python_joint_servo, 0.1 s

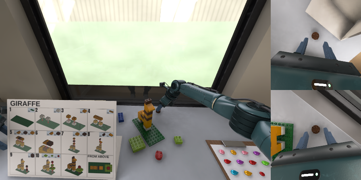R joints 80 18 -90 43 96 -60 -27, 679 -136 787, 27 30 -92, 76 -66 1, 51. L joints 88 87 -99 77 104 -77 -78, 391 570 815, 9 -18 -98, -91 -41 0, 51. Torso joints 302. Base. Camera 120 4 1253, 85 4 -52, 4 -100 0
right.servo_j([1.399, 0.318, -1.571, 0.753, 1.679, -1.039, -0.480])
right.gripper.move(0.051)
left.servo_j([1.533, 1.521, -1.721, 1.352, 1.813, -1.337, -1.365])
left.gripper.move(0.051)
torso.move(0.302)
base.move(0.000, 0.000, 0.000)

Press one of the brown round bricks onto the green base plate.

right.servo_j([1.355, 0.237, -1.550, 0.615, 1.683, -1.017, -0.560])
left.servo_j([1.532, 1.520, -1.721, 1.351, 1.814, -1.336, -1.366])
